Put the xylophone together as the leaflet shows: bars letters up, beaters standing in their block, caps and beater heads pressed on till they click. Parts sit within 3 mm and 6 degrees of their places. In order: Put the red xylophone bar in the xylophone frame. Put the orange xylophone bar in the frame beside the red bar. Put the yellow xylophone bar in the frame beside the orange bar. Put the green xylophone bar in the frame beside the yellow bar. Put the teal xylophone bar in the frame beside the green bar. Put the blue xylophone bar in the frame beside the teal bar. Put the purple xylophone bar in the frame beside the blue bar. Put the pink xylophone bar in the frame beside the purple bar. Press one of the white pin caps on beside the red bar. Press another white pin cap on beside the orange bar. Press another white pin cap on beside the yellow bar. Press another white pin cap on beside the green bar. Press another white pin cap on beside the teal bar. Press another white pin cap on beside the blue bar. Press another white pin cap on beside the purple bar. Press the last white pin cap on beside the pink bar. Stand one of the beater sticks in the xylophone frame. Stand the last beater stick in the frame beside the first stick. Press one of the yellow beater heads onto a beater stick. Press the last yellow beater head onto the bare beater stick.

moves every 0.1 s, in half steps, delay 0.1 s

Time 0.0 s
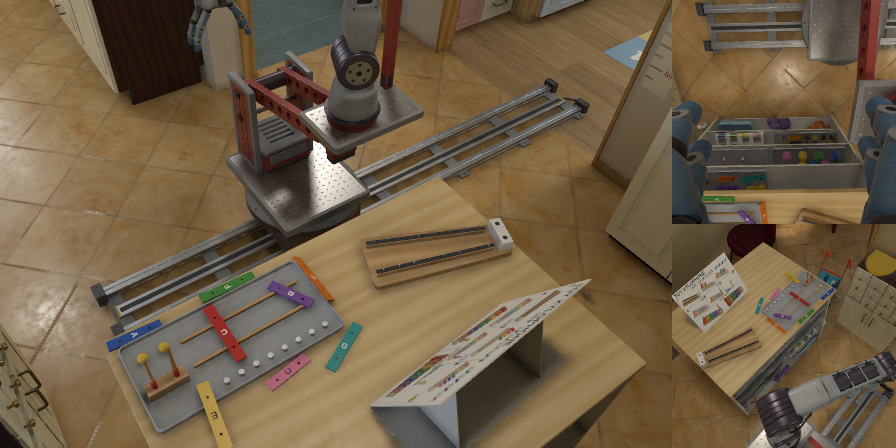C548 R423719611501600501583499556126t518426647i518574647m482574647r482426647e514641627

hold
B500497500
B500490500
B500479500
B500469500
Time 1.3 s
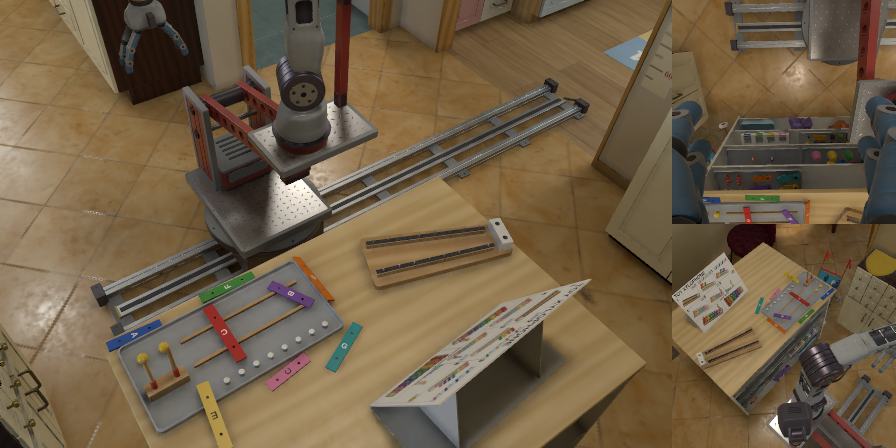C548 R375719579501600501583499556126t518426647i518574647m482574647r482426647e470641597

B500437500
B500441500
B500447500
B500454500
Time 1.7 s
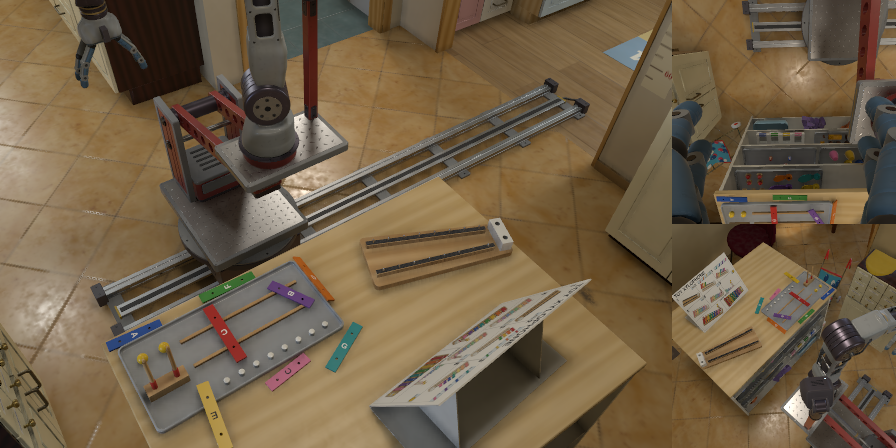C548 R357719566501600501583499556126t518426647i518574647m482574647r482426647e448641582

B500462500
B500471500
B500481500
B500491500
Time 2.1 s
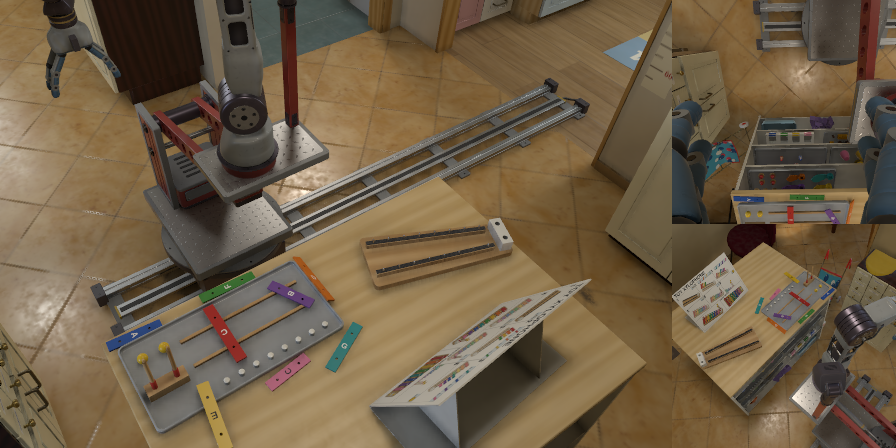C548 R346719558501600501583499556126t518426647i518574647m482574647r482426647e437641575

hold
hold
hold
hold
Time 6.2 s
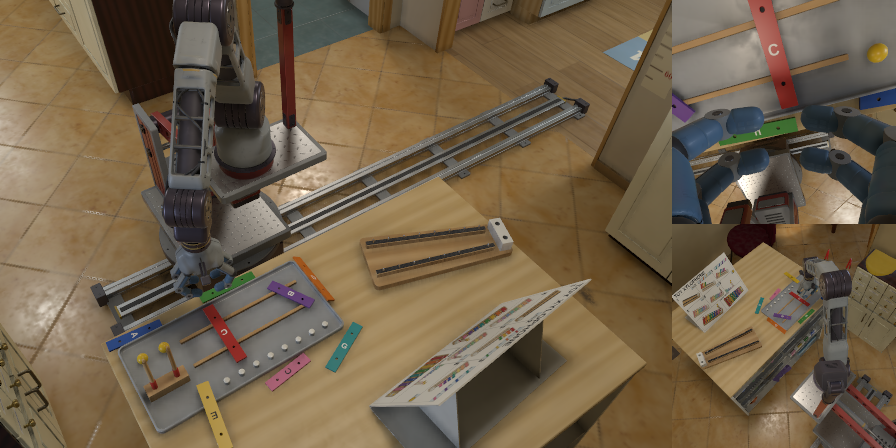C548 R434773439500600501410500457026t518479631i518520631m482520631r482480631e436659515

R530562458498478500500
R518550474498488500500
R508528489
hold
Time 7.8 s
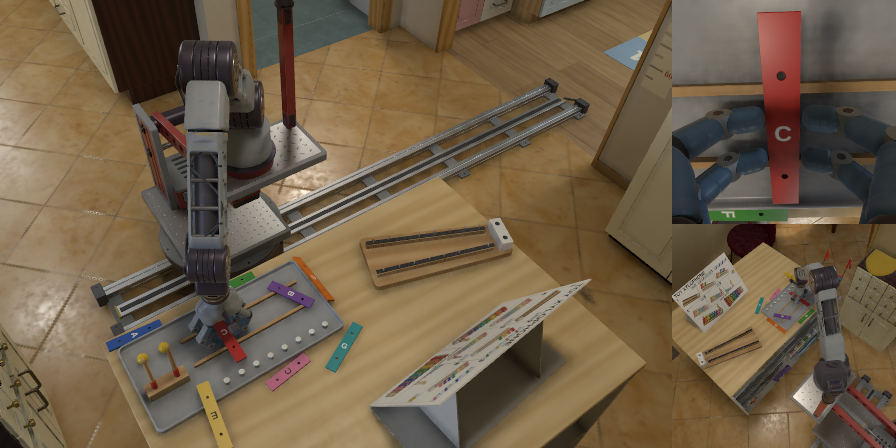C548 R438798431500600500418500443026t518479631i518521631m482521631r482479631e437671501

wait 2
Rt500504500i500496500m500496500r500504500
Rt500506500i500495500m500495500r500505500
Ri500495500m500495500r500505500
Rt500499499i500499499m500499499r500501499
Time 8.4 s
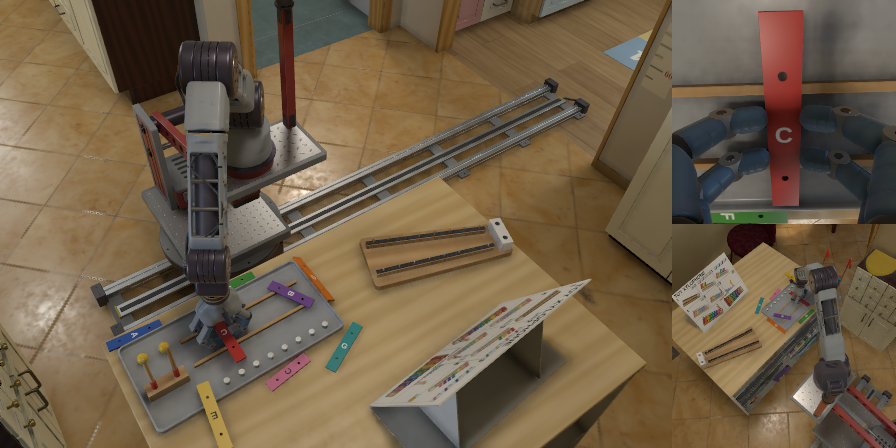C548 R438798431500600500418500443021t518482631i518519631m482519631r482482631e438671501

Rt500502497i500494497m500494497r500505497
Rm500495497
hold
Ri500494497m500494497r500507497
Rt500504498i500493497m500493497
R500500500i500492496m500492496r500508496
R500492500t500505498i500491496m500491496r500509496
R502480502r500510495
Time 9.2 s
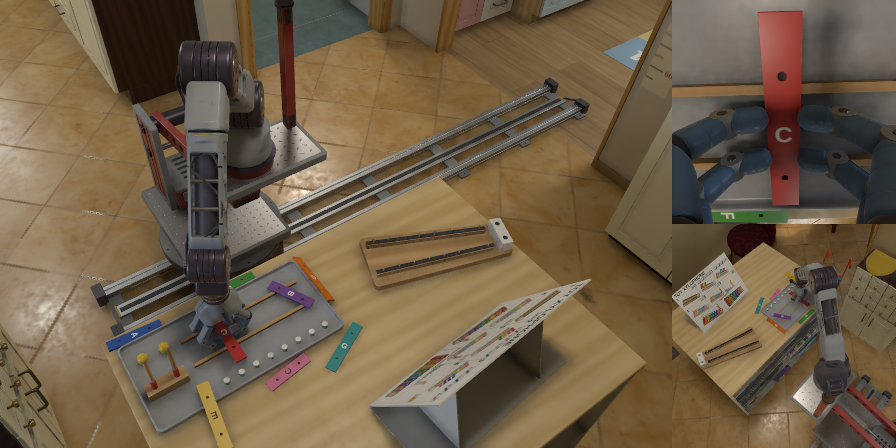C548 R438797431500600500418500443020t518482630i518518630m482518630r482482630e437671501

R511472508500496500500t500506497i500490495m500490495r500511495
R524472513500488500500t500507496i500489494m500489494r500512494
R537476521500480500500
R549482527500470500500
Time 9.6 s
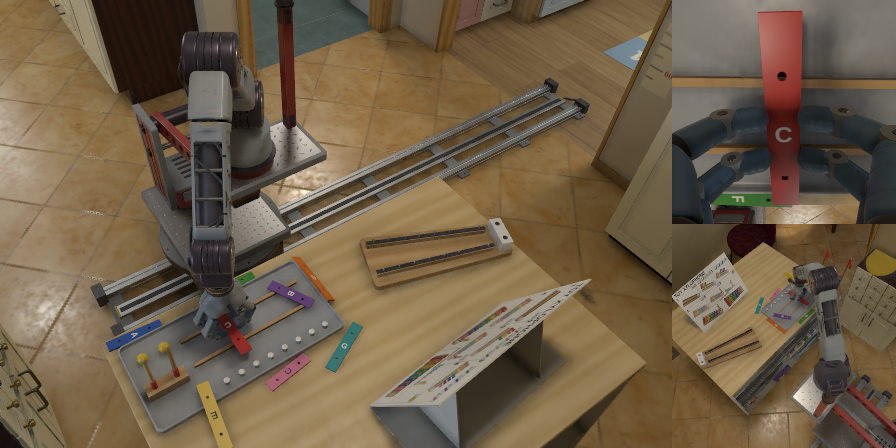C548 R443792434500600500423500437020t518482630i518518630m482518630r482482630e440667505

R558484532500458500500
R569486540502448500500
R577486545502436500500
R579490545500428500500
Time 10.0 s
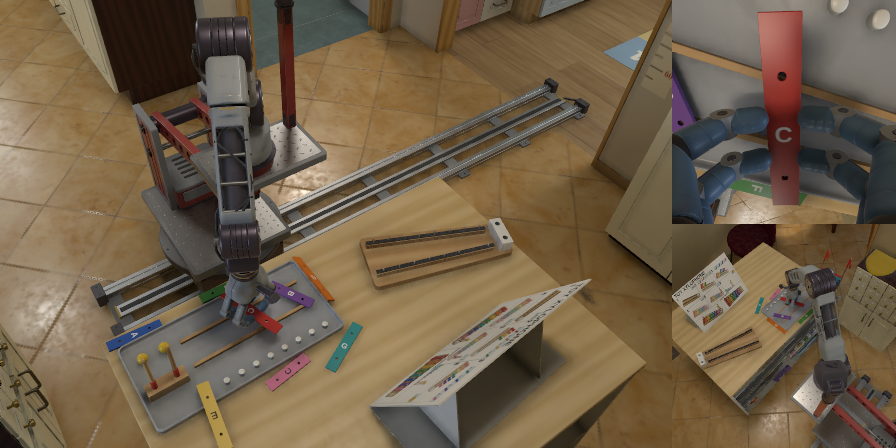C548 R457789443499600500452500412020t518482630i518518630m482518630r482482630e447662512

R578490547500422498500
R580488547500416498500
R579488545500414500500
R577490545502414500500
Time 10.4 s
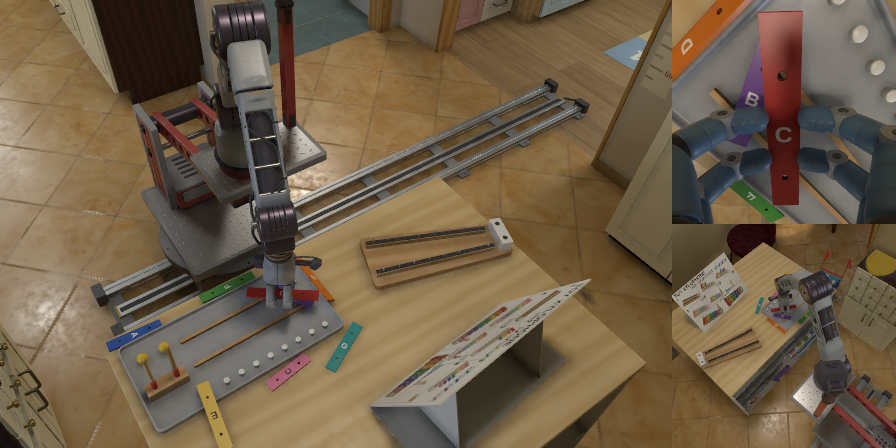C548 R474786453500600500513500401020t518482630i518518630m482518630r482482630e454659519

R577490545502412500500
R577490545500412498500
R577490545500414498500
R579492545500414500500
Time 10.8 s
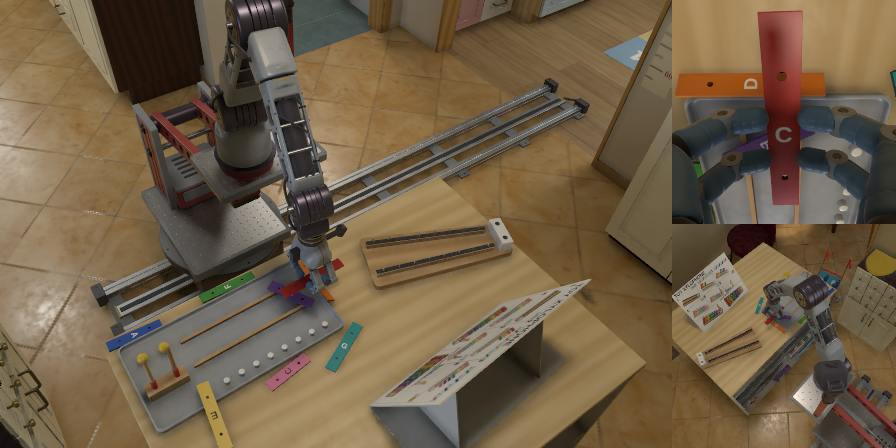C548 R491784463500600500571500429020t518482630i518518630m482518630r482482630e461657525

R580494547500416500500
R580494547502418498500
R580496547502424498500
R580498547500430500500
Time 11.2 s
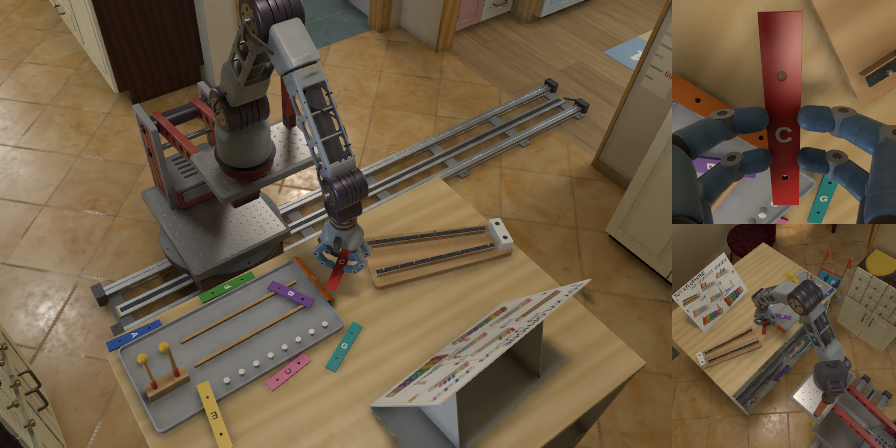C548 R508783473500600501599500483020t518482630i518518630m482518630r482482630e468657530

R577500545500440500500
R571504542500452498500
R560510534500466498500
R545514524500482498500
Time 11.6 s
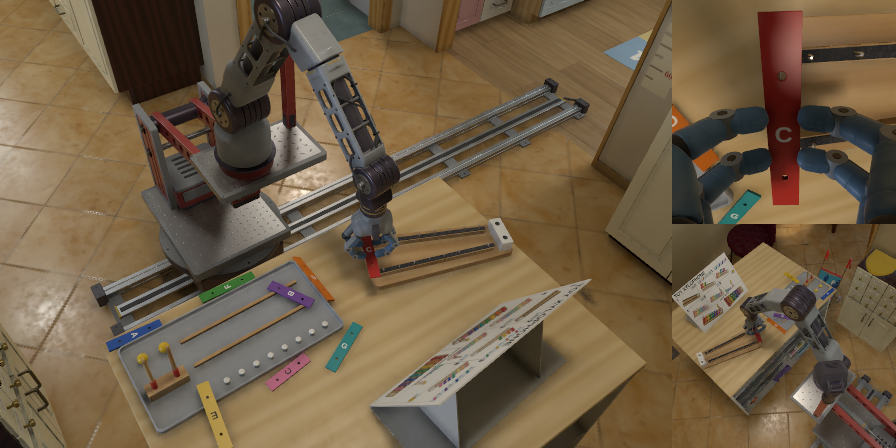C548 R525784482500600500598500522020t518482630i518518630m482518630r482482630e476658533

R526514516
R509508507500498500500
R502502502
hold
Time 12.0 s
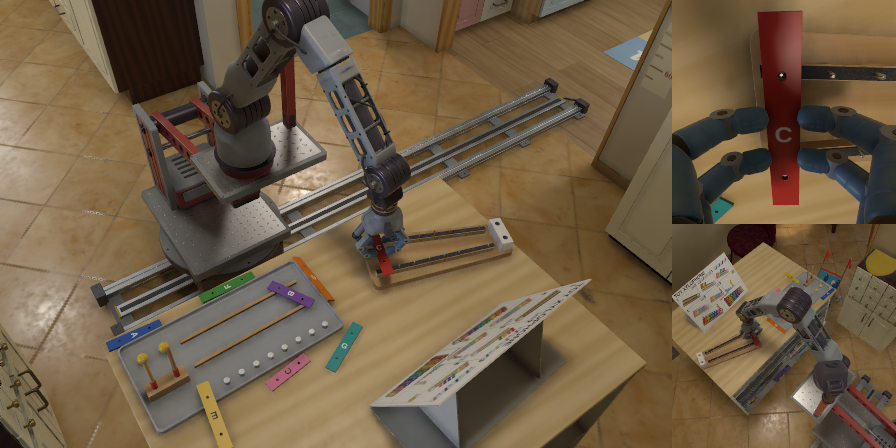C548 R527786484500600500597500524020t518482630i518518630m482518630r482482630e478659533

hold
R500506498
R499514496
R499516496
R500514498
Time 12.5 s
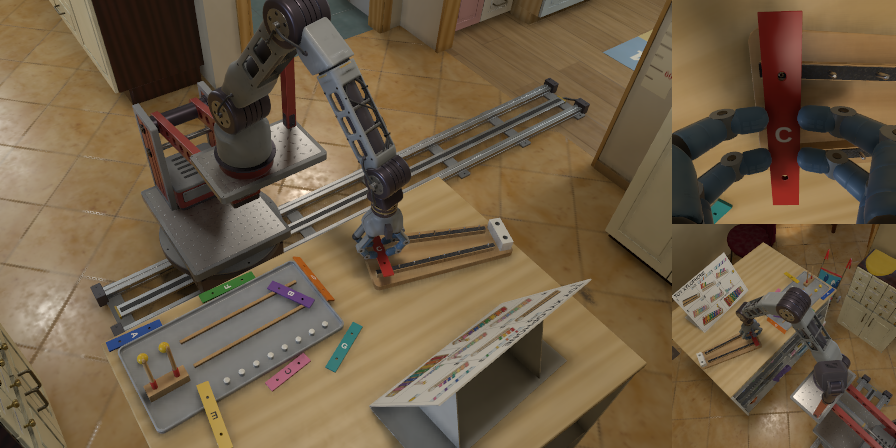C548 R527788483500600501597500524020t518482630i518518630m482518630r482482630e479660532

R500516500
R500516500
R500512500
R500508500
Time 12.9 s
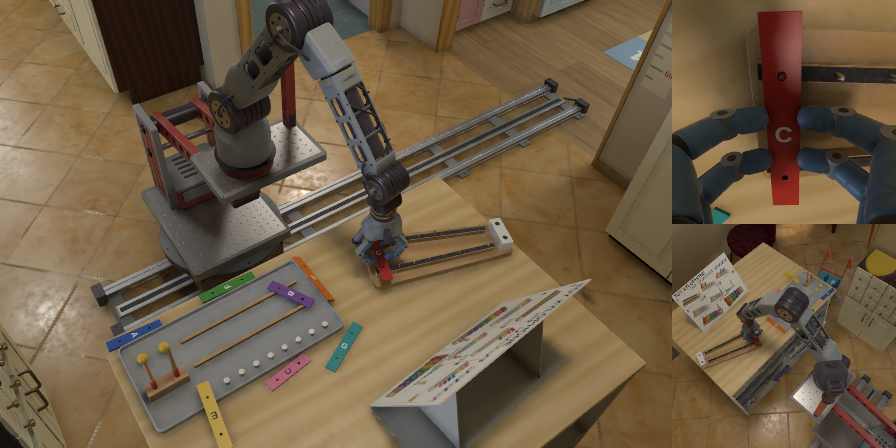C548 R527791483500600501597500524020t518482630i518518630m482518630r482482630e480661530

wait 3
Rt500504498i500494497m500494497r500507497
Rt500501500i500499500m500499500r500501500
Rt500499500i500501500m500501500r500499500
hold
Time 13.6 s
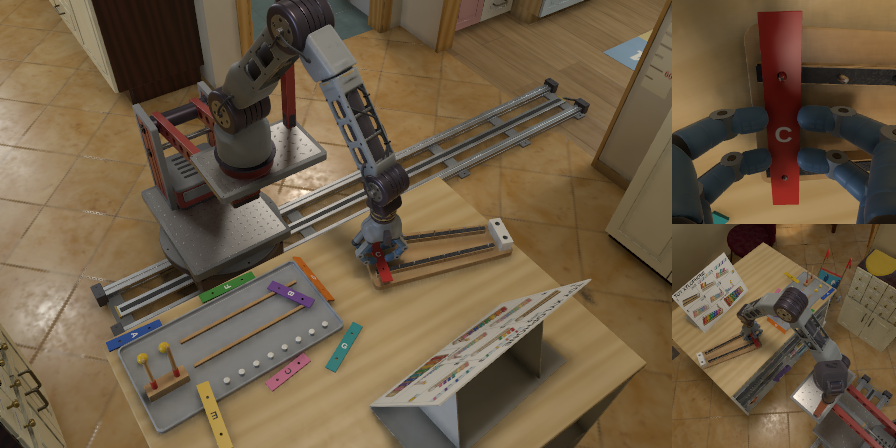C548 R527792483500600500597500524021t518482631i518518631m482518631r482482631e481662530

Rt500498500i500502500m500502500r500498500
Rt500498500i500503500m500503500r500498500
Rm500502500
Rr500499500
R500492500
R500476500
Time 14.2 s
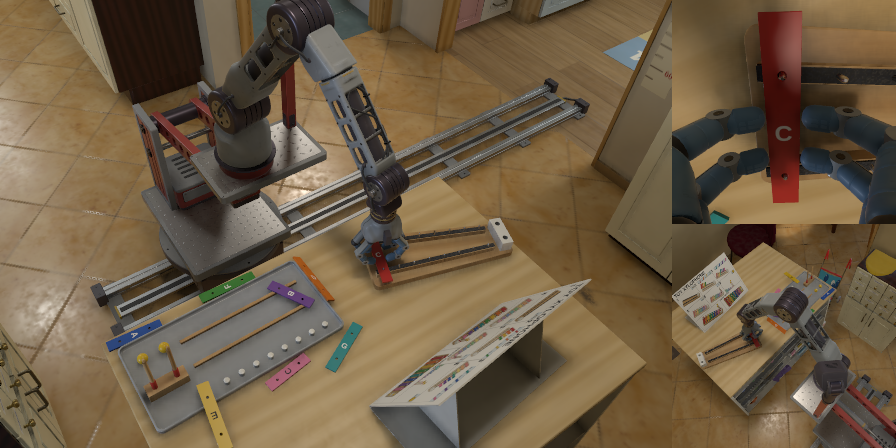C548 R527792483500600500597500524026t518479630i518521631m482521631r482479631e480661530

R498466498
R497466494
R497476494
hold
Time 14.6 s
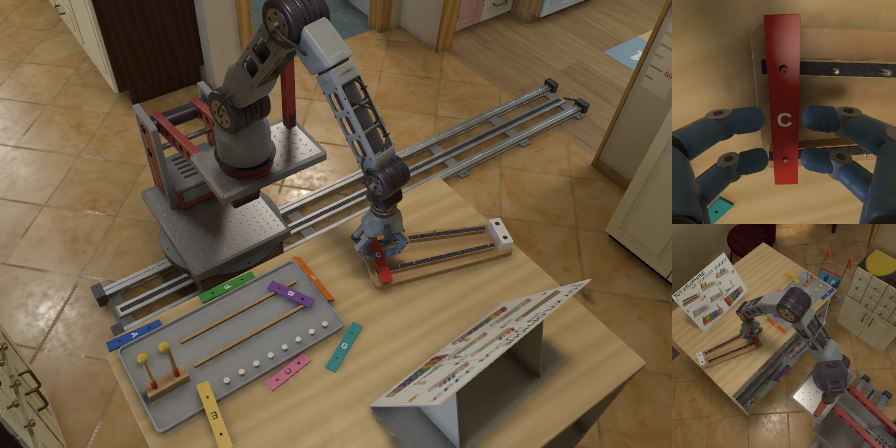C548 R527785482500600500597500524026t518479630i518521631m482521631r482479631e477659533

hold
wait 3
Rt500494506i500506506m500506506r500494506
Rt500483513i500522515m500523515r500477515
Rt500464516i500540516m500541516r500459516
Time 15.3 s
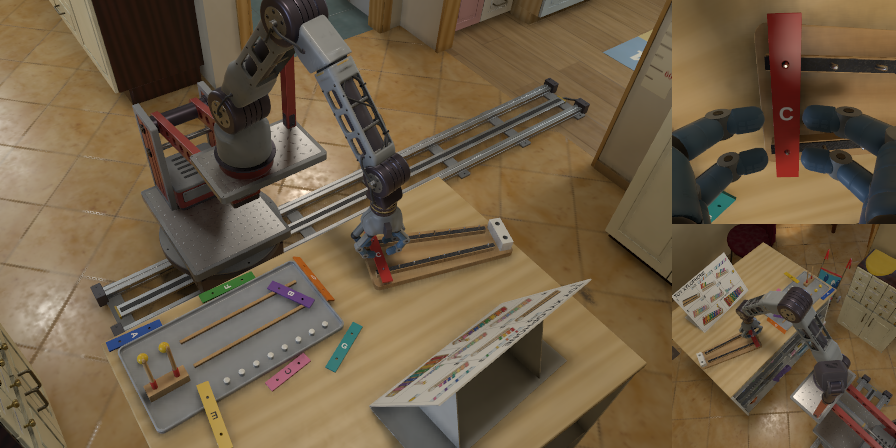C548 R526784482500600500597500524034t518475634i518525635m482524634r482476635e477659533

Rt500456510i500544509m500544509r500456509
Ri500530501m500530501r500470501
Rt500483498i500515498m500514498r500486498
hold
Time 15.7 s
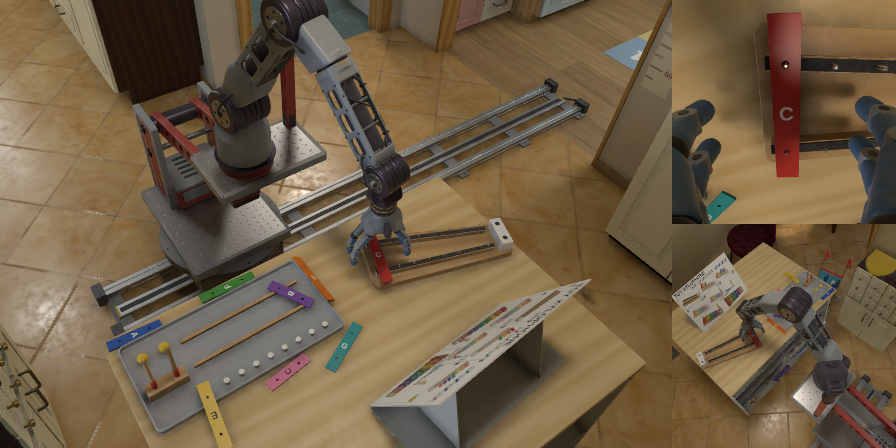C548 R526785482500600500597500524126t518430648i518571647m482571647r482429647e477659533

hold
R497494495t500504500i500498500m500498500r500501500
R495490493t500508500i500494500m500495500r500505500
R493490489t500511500i500491500m500492500r500508500
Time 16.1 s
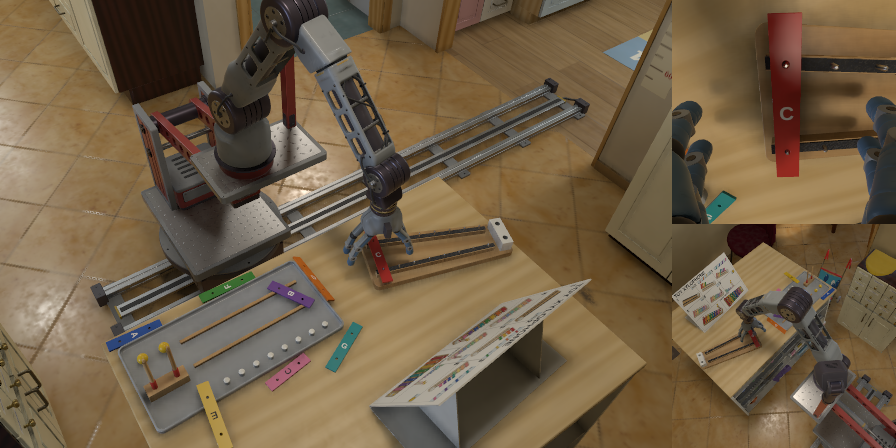C548 R526783482500600500597500524124t518431647i518571647m482570647r482429647e477658533

R492492487t500510500i500490500m500490500r500510500
R490492484t500508500i500490500m500490500r500510500
R490492484498498500500t500506500i500490500m500490500r500510500
R489494480498496500500t500504500i500490500m500489500r500511500
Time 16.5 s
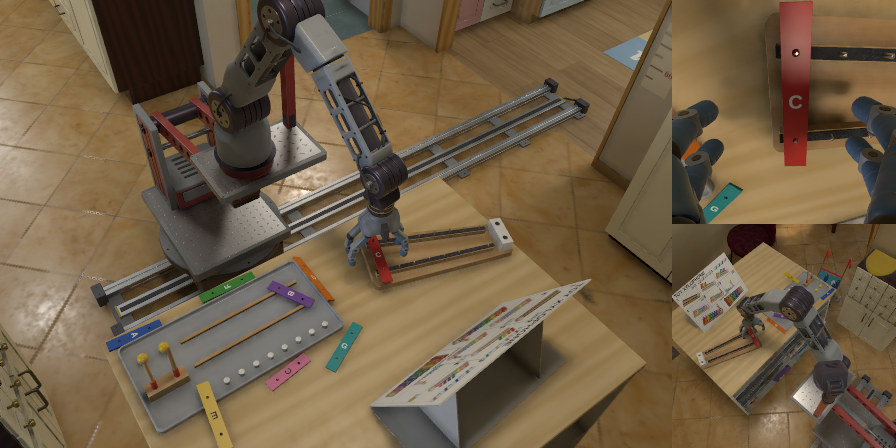C548 R524782479500600500597500524102t518442647i518560647m482560647r482440647e475658532

R485494478500494500500t500505500i500489500m500489500r500511500
R483496475500492500500t500506500i500489500m500489500r500511500
R485498474500492500500t500507500i500489500m500489500r500511500
R483500474500490500500t500507500i500489500m500489500r500511500
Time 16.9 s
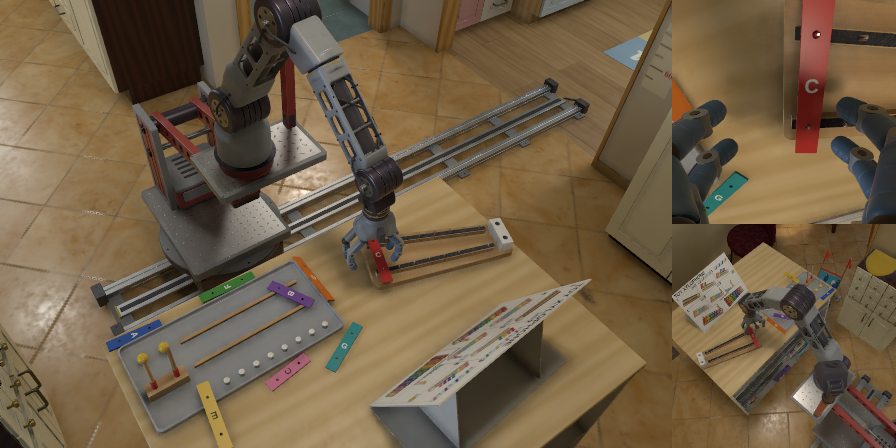C548 R521781473500600500596500529080t518450647i518545647m482545647r482455647e474659530

R483500474500488500500t500508500i500489500m500488500r500511500
R483500474500488500500t500508500i500488500m500488500r500511500
R483500474500488500500t500508500i500488500m500488500r500512500
R483500474500488500500t500509500i500488500m500488500r500512500
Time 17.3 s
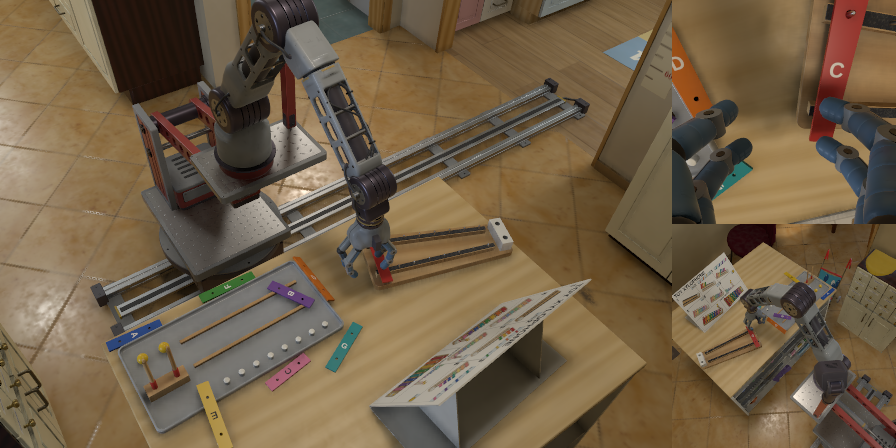C548 R518781468500600500593499537059t518458647i518533647m482532647r482467647e472660527

R483502474498488502500t500510500i500489500m500493500r500512500
R483504475498486502500t500510500i500494500m500494500r500506500
R485506476500486500500t500511500i500496500m500496500r500504500
R485508474500488500500t500511500
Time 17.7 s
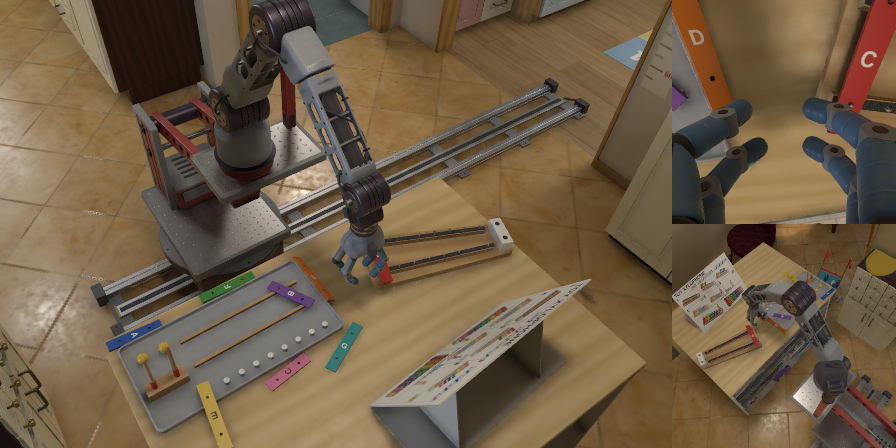C548 R514782462500600500588500547033t518472647i518522647m482522647r482479647e471661524

R485508476500490500500t500503499i500493498m500493498r500507498
R485510478500490500500t500501500i500499500m500499500r500501500
R487512480500492500500t500502500i500499500m500499500r500501500
R490512483500494500500i500502500m500502500r500498500
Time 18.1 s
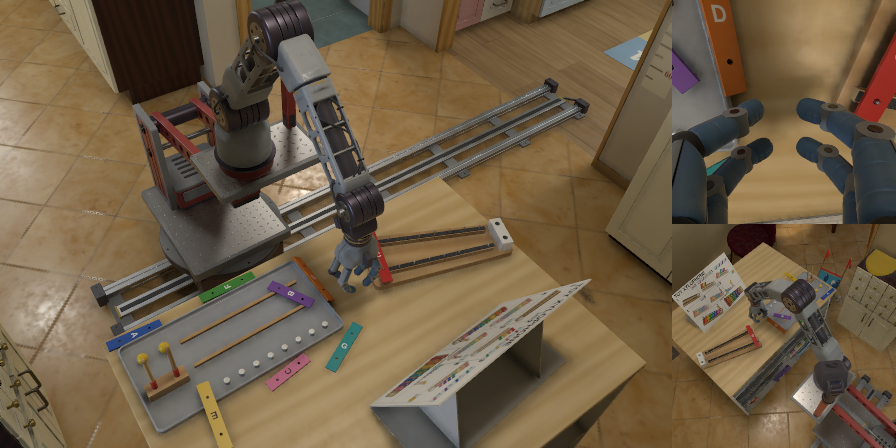C548 R511783457500600500585500553025t518477647i518518646m482518646r482482646e471663520

R490512484500494500500
R492512487m500501500
R493510489498496500500
R493510491
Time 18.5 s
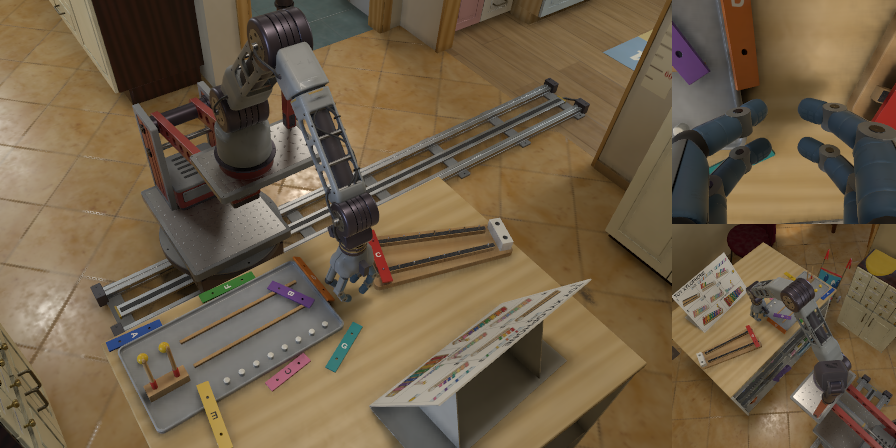C548 R509786454500600500583500556024t518480647i518519646m482520646r482481646e471665517

R493510491500500500500
R495512493
R497508494
R499504496
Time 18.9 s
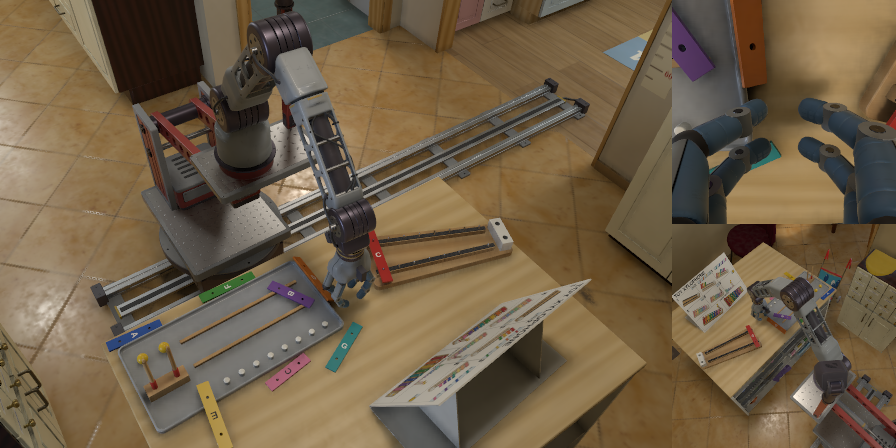C548 R508788452500600500582500557024t518480647i518520646m482520646r482481646e471666516

hold
hold
hold
R498510498
R498522498
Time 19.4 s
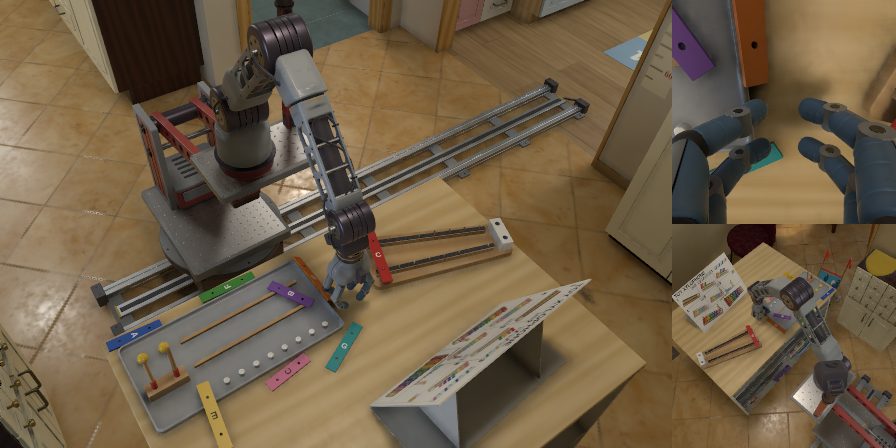C548 R508789452500600500582500557024t518480647i518520646m482520646r482481646e471666515

R500528498
R500528498
R500526498
R498522500
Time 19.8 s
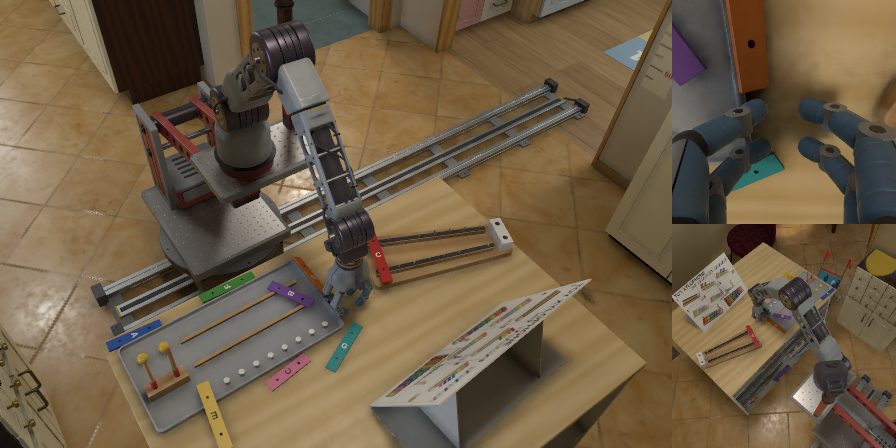C548 R508796451500600500582500557024t518480647i518520646m482520646r482481646e472669512

R497514504
R495506507
R493502509
R492500511r500498501
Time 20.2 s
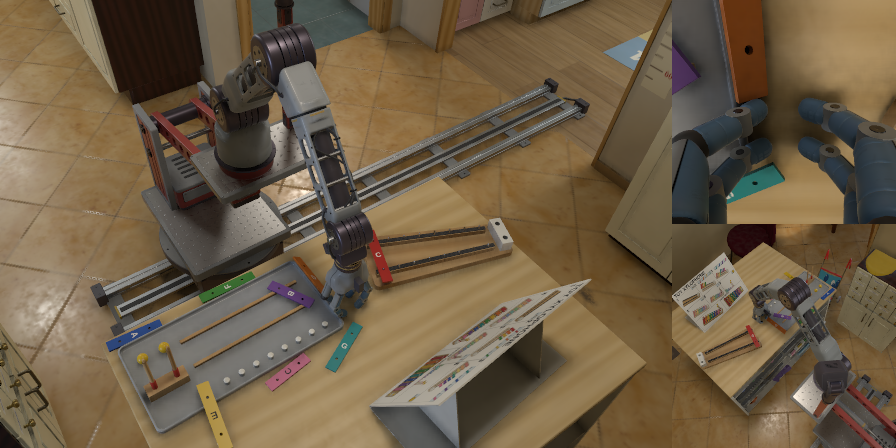C548 R507797453500600500582500557024t518480647i518520646m482520646r482482646e472669512

R492500511
R490500513r500497501
R490500513
R490500515r500497501
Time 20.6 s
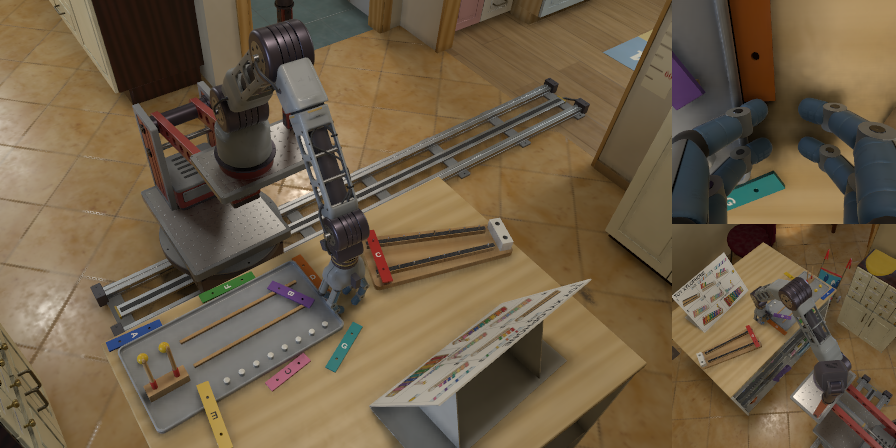C548 R505797455500600500582500557024t518480647i518520646m482520646r482481646e471668514

R490502515
R488502516r500497501
R488502516r500497501
R488500516
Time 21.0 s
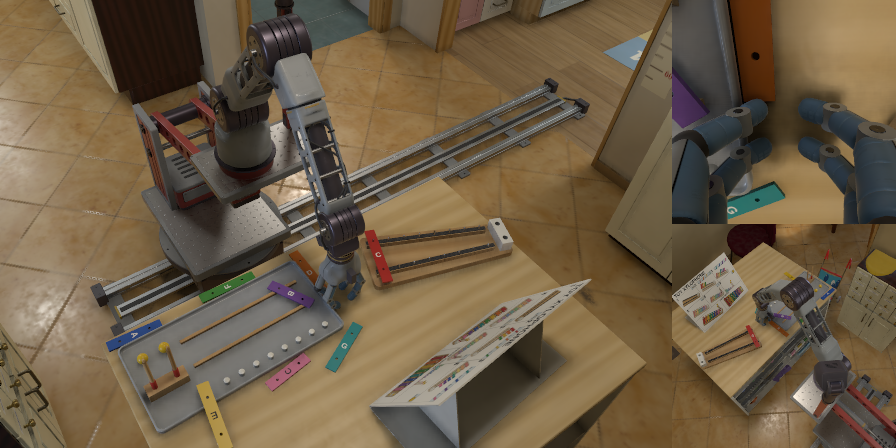C548 R502797459500600500582500557024t518480647i518520646m482520646r482481646e470666516

R488500514r500496501
R490500513
R492502513r500496501
R490502513
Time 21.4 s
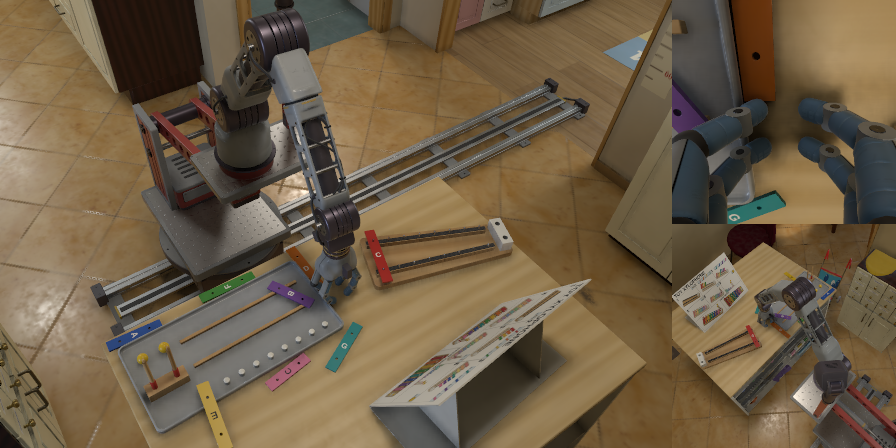C548 R500797462500600500582500557024t518480647i518520646m482520646r482481647e469664517

R490502511r500496501
R493502509r500495501
R493502509
R493502509
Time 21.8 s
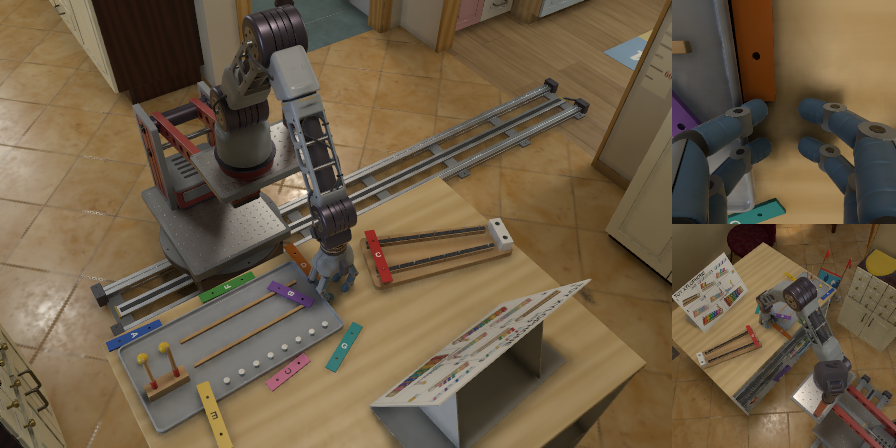C548 R499797464500600500582500557024t518480647i518520646m482520646r482481647e468663518

R493502507
R493498507
R493484509r500494501
R490466511
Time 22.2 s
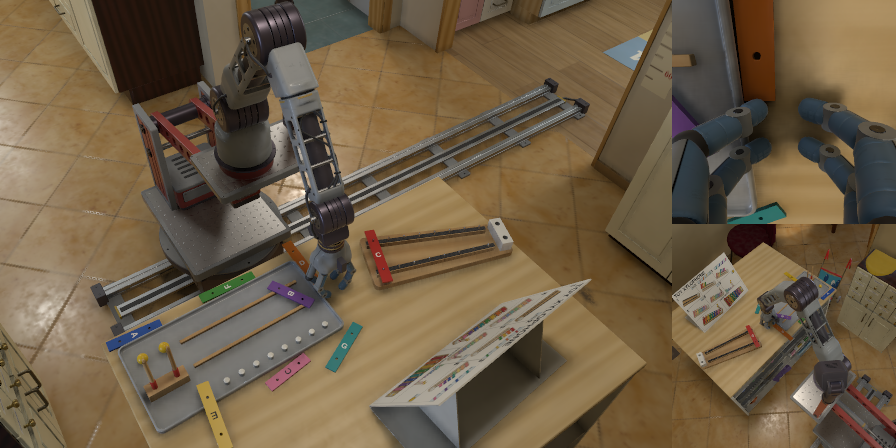C548 R497796466500600500582500557024t518480647i518520646m482520646r482478647e467661520

R479454523500500500500r500499500
R466454540r500503499
R457462551
R450474556
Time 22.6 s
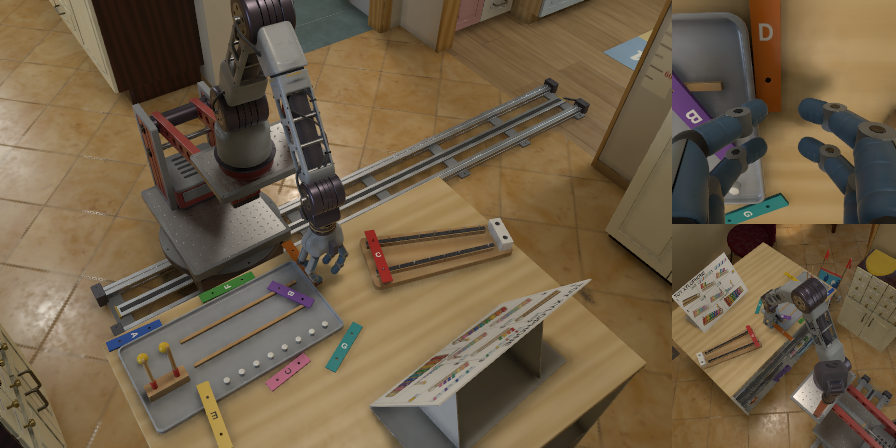C548 R491786474500600500582500557024t518480647i518520646m482520646r482478647e460654530

R445486561r500502500
R445496561
R450500556
R457500551
